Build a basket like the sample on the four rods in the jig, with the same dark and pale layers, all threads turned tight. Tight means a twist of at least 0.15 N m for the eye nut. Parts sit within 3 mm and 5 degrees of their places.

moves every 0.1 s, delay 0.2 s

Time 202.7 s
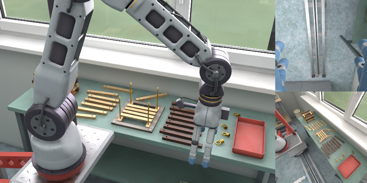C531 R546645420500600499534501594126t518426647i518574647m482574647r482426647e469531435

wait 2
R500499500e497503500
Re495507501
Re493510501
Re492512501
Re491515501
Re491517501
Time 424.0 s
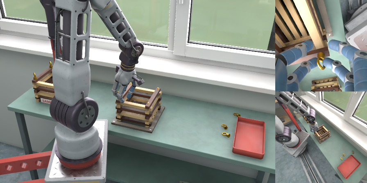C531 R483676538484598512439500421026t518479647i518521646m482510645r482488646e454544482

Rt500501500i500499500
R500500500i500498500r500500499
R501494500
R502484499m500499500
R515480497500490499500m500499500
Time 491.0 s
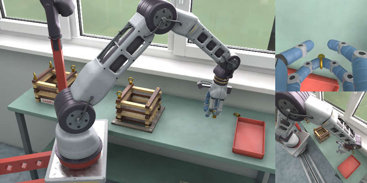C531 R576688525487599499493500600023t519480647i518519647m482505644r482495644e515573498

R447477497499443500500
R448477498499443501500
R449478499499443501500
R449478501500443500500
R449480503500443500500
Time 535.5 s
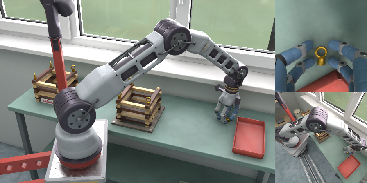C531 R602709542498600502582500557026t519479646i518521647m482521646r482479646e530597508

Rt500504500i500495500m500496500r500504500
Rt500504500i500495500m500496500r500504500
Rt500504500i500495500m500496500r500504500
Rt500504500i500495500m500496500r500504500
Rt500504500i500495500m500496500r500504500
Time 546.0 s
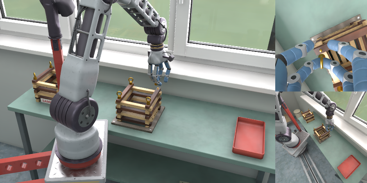C531 R525669559510599490430500428023t519480646i518519647m482506644r482496644e471551504

hold
R504505498
R507509497
R506510497
R502507498
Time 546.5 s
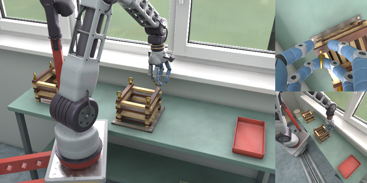C531 R526670558510599490430500428023t519480646i518519647m482506644r482496644e472552505

R500505499
R500504500
R499504500
R499503500
R499502500
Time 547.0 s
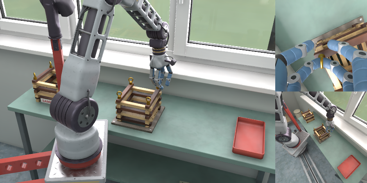C531 R527673557510599490430500428023t519480646i518519647m482506644r482496644e474553506

Rm500494498r500503498
Rm500492496r500504496
Rm500489495r500505496
Rm500487494r500507495
R498501499501513500500m500485493r500510494
R496501497502537501500r500513494
R493501497503556502500
R492501498504563502500
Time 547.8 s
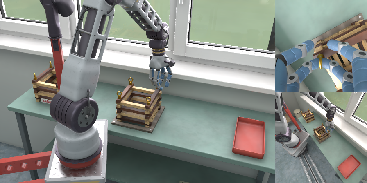C531 R526674557508599490422500437023t519480646i518519647m482504644r482493644e474553506

R491502499505564501500
R491502501505564500500
R491502503504564499500m500498499r500505499
R492502505504564498500m500496497r500508498
R493502507503564498500m500495496r500510497
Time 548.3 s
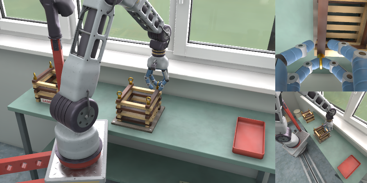C531 R522674556498600495408500539023t519480646i518519647m482504644r482494644e474552504

R494501508502564499500m500492495r500512495
R496501510501564500500m500489494r500514494
R499501510500564500500m500486492r500515492
R501501510500564500500
R503501510500564500500
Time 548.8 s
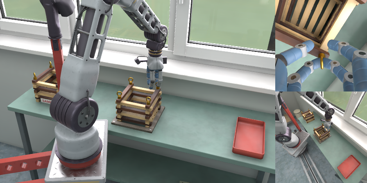C531 R519674560500600500495500600023t519480646i518519647m482506644r482496644e472552504

R506501509500564501500m500495498r500502498
R507501507500563501500m500492497r500503497
R509501505500563501500m500488496r500504496
R509501503500564500500m500487496r500506495
R510501501500564500500m500487495r500508495
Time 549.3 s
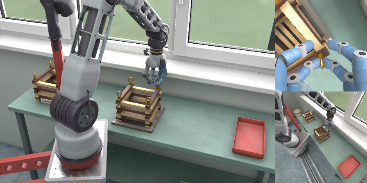C531 R521674565500600500587500549023t519480646i518519647m482506644r482495644e474553507

R509501498499564500500m500485493r500511494
R509501496499564501500
R508502494498564502500
R507502493497564504500
R505502492497564504500
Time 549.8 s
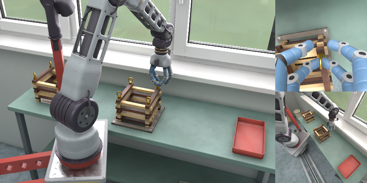C531 R526674564499600499582500443023t519480646i518519647m482504645r482494644e477555508

R503502490498564504500
R501502490500564504500m500497497r500506499
R499502489501564505500m500497496r500510498
R497502489501563504500r500510499
R497501491501550503500m500493495r500511498
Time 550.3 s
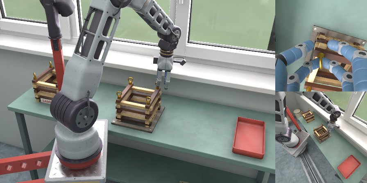C531 R528675560492600502485500401023t519480646i518519647m482505644r482494644e480555507

R498501495500527502500m500489494r500512496
Rm500486493r500513493
hold
Rm500493499r500499498
Rt500501500i500498500m500507503r500497501
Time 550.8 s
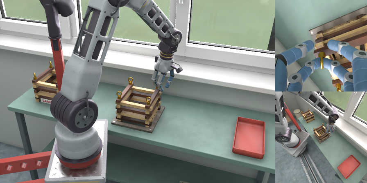C531 R527675558491599508434500425023t519480646i518519647m482506643r482497645e479553503

Rt500504500i500496500m500508503r500496501
R501501500500495499500m500509502r500494502
R502498503499475498500t500501500i500498499m500501500r500497501
R503496507499452497500t500502501i500499500m500504501r500488502
R502493510499438496500i500499500
R501491511500436495500r500493500
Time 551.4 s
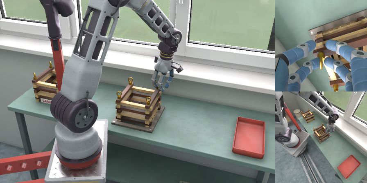C531 R527675558491599507444500417016t519484646i518516647m482513646r482492646e479554503

R498490511501436495500m500501500r500498500
R496492510501437496500r500501500
R494494508502437496500
R493497507503437497500
R491498505503436498500
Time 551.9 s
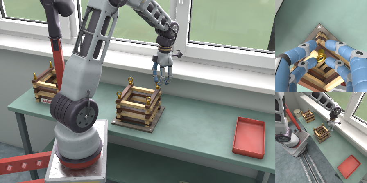C531 R527671563496600498548500412014t519485647i518515647m482515647r482484646e478554507

R491499503502436499500
R490500501501436499500
R490500499501437500500
R490500497500437500500
R492500495500437500500
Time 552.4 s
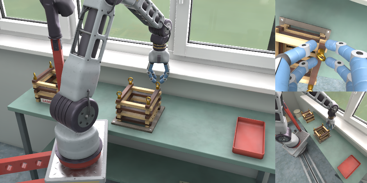C531 R523670565500600500600500504014t519485647i518515647m482515647r482485647e474553506

R493500493500436500500
R495500492500436500500
R496500490500436500500
R499500490500437500500
R501500490500437500500
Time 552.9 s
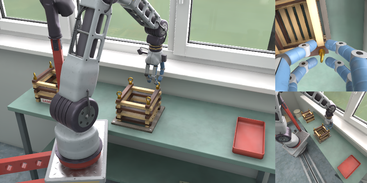C531 R519670562500600500540500591014t519485647i518515647m482515647r482485647e471551503

R503500491500436501500
R505500492499436502500
R507500494497436502500
R509500496496437502500
R509500497496437502500
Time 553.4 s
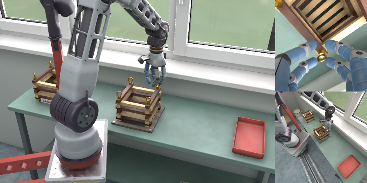C531 R520670557499600499436500577014t519485647i518515647m482515647r482485647e471550501

R509502499495436500500
R509506501495436499500
R508510503496436498500
R507512504496441498500
R504508503498461498500
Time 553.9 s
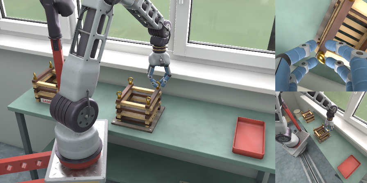C531 R525671556503599490403500476014t519485647i518515647m482515647r482485647e474552504

R502504502499484499500
R500500500
hold
hold
Rt500495499i500505500m500487496r500513496
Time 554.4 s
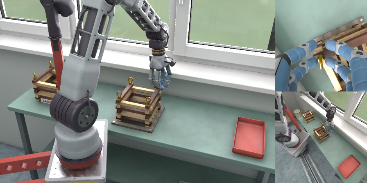C531 R527674557510599490431500428013t519485647i518515647m482515647r482485647e474553506

hold
Ri500504500m500489497
Rm500494498r500509497
Rm500490496r500514494
Rm500486494r500515493
Rr500517491
Rm500484492
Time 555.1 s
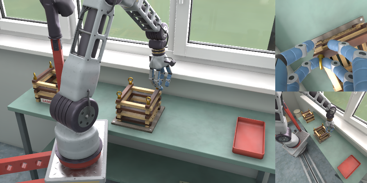C531 R527674557510599490431500428023t519480646i518519647m482507645r482491646e474553506

Rm500484491
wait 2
R497501498501525501500
R494501496503549502500
R492501496504562502500
R492501497505564501500
R491501500504564500500
R491501502504564500500
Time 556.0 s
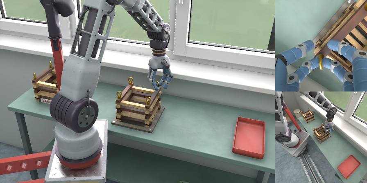C531 R524674556503600490404500474023t519480646i518519647m482507645r482491646e475553506

R492501504504564499500
R493501506504564498500
R495501508502563498500
R497501509501563498500
R499500510500564499500
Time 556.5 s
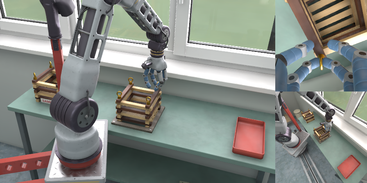C531 R520674557498600499434500575023t519480646i518519647m482508645r482492645e473552503

R501500510500564500500
R502500509500564501500m500496499r500503499
R504501508500563500500m500494498r500505498
R506501507500563500500m500491497r500507498
R508501506500564500500m500487495r500509497
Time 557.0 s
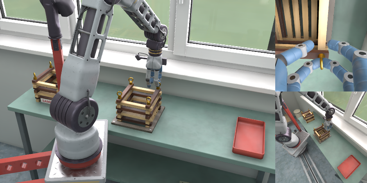C531 R519674562500600500538500592023t519480646i518519647m482506644r482495644e473552505

R509501504500564501500m500486494r500511496
R509501501500564501500m500484492r500513494
R510502499499564501500
R510502497498564501500
R509502495498563502500
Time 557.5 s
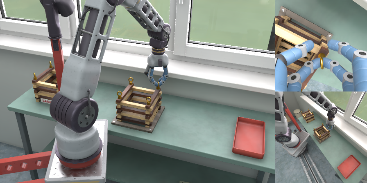C531 R523674565500600500600500507023t519480646i518519647m482506645r482496645e475554508

R508502493497563502500m500494496r500503497
R506502492497564503500m500492495r500503496
R504502490497564504500m500491494
R502502489499564504500m500489493r500506495
R501501489500563504500m500487492r500509495
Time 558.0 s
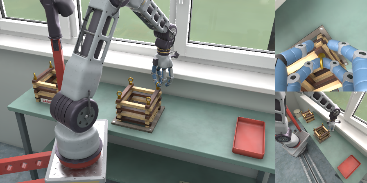C531 R528675563496600498550500413023t519480646i518519647m482506644r482495644e479555508

R498501490501563504500m500485492r500513495
R497500491501559504500
R497500494501539503500m500497499r500505500
R499500497500516502500m500495499r500507499
R500500500500503501500m500492498r500510498
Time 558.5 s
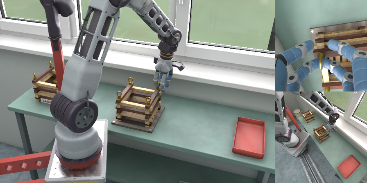C531 R527675558491599506446501416023t519480646i518519647m482505644r482494643e479554504

R500501500m500490497r500512497
Rm500487494r500513494
Rt500502500i500496500m500505501r500495501
Rt500504500
R501500502499486499500i500496500m500506501r500494501
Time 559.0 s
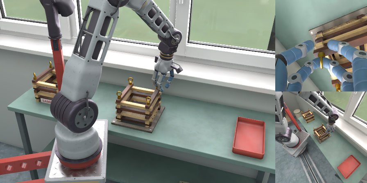C531 R527675557490599508434500425023t519480646i518519647m482505645r482496646e479553502

R503498506499463497500m500510501r500488501
R503495509499444496500r500489501
R502492511499437495500m500505501r500494501
R499491511500436495500
R497491510501437496500r500501500
